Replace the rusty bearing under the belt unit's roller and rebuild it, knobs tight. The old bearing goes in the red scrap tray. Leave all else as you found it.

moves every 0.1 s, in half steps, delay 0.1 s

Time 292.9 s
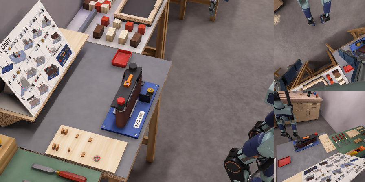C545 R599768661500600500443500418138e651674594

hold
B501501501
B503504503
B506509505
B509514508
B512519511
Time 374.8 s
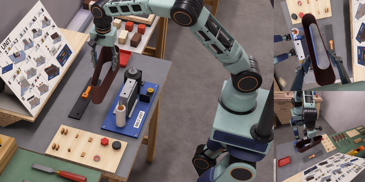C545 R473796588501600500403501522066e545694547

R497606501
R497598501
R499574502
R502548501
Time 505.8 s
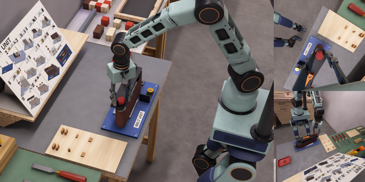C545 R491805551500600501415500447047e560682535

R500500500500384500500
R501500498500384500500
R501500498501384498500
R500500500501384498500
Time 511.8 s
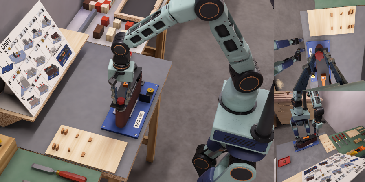C545 R491806551500600500402500520034e560682539

R500498500500590500500
R500498500500568500500
R500498500500546500500
R500498500500536500500
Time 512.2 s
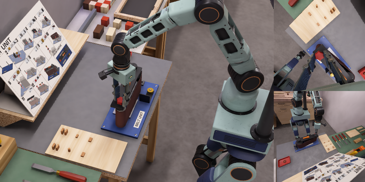C545 R492806551500600500430500571034e560683535

R498498499500534500500
R498498499500534500500
R498498499500534500500
R500500500500498500500
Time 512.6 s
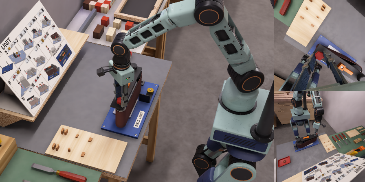C545 R492806551501600500449500586034e560683533

hold
hold
hold
hold
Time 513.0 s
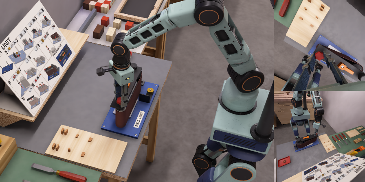C545 R492806551500600500449500586034e560683533

R500500500500498500518
hold
hold
hold
hold
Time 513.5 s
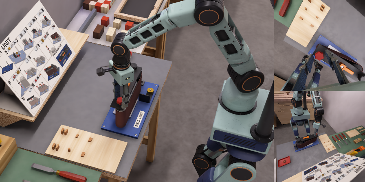C545 R492806551500600500448500586052e560683533

hold
R500482500
R502468501500498500500
R503468505500490500500
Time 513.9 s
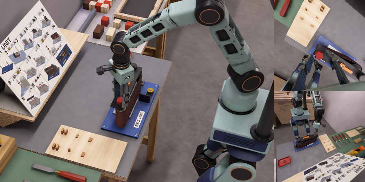C545 R492803551500600500448500585052e560682533

R501478511500478500505
R506484527500470500500
R513486546500466500500
R517486571500464500497
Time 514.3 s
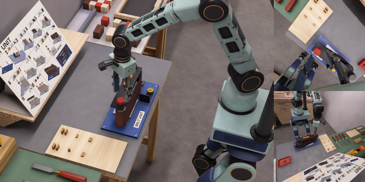C545 R493799555500600500434500575057e564680535

R519488586500464500500
R520492588501466498500
R519494586501468498500
R520496582500468500500
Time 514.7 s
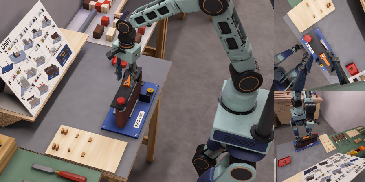C545 R496796573500600500417500555054e565679542

R520496582500468500500
R523496587500466500500
R524498590500466500500
R521502580502464501500
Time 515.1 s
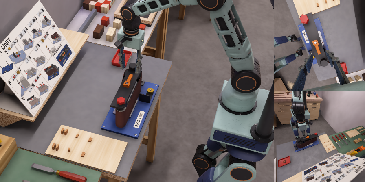C545 R500795591500600500406500533054e565680550

R515506564503464499500
R508510540503466499500
R503512522500470500500
R501508509500482500500
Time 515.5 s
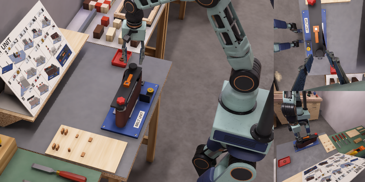C545 R503797603501600500400501507054e564682557

R501502503
hold
hold
R499518497
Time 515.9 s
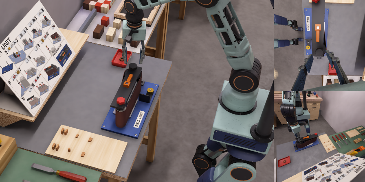C545 R503798604501600500400501502054e563682558

R497536495
R497540495
R501532496
R501518498501500503500
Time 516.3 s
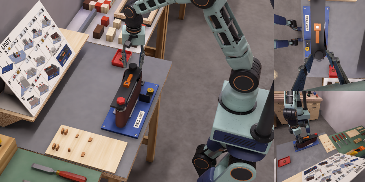C545 R503804603501600500400501502054e561684559

R500506500
hold
R500500500500500500471
R500500500
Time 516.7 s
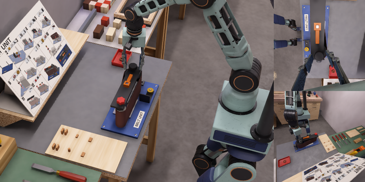C545 R503806603500600501400500502054e560684559

hold
hold
hold
hold
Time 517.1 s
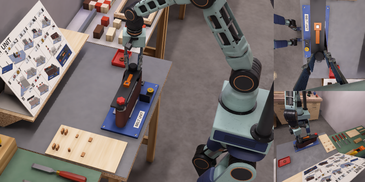C545 R503806603500600501400500503037e560684559

hold
hold
R498500499500540500500
R498498499500578500500
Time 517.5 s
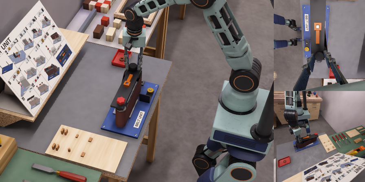C545 R503806603500600501400500505036e560684559

R498498499500594500500
R498498499500592500500
R499498497500572500500
R499498497500548500500
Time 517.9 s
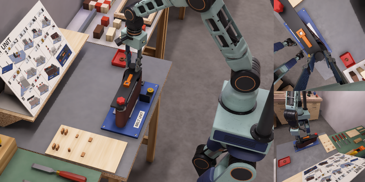C545 R503806603500600501423500564036e558685555

R501498498500536500500
R500500500500500500500
hold
hold
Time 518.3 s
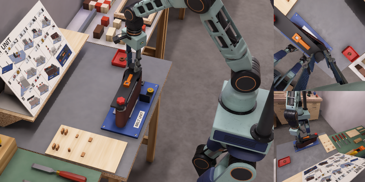C545 R504806603501600501432500573036e557685554

hold
hold
R500500500500496500518
hold
hold
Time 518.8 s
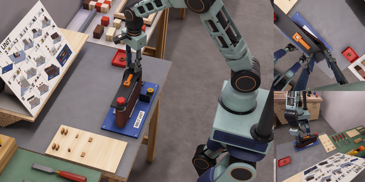C545 R503806603500600501431500573044e557685554

hold
hold
hold
R501478498
R503454499500500500536
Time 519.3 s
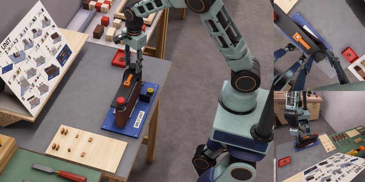C545 R504806603501600501431500572054e557685554

R505426497
R509412497
R525410493
R542424488
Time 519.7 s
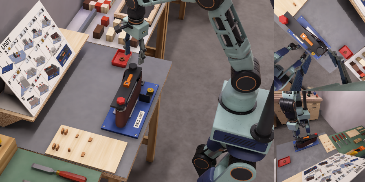C545 R505789603500600501431499572078e564681551

R542448488
R533470489
R516486495
R505496497
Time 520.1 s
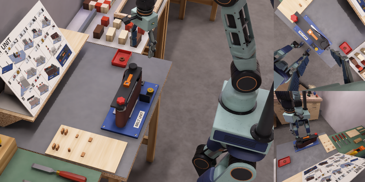C545 R513779600500600501431499572090e576675549

R500500500
hold
hold
hold
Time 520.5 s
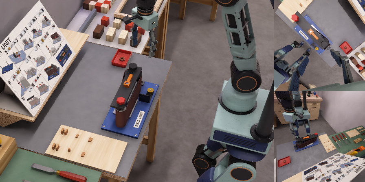C545 R513779600500600501431500572090e577675549

hold
hold
hold
hold
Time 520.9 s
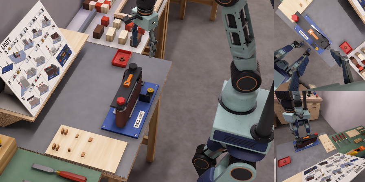C545 R513779600500600501431500572090e577675549

hold
hold
hold
hold
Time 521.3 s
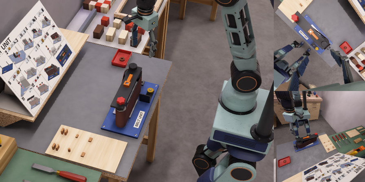C545 R513779600500600501431500572090e577675549

done
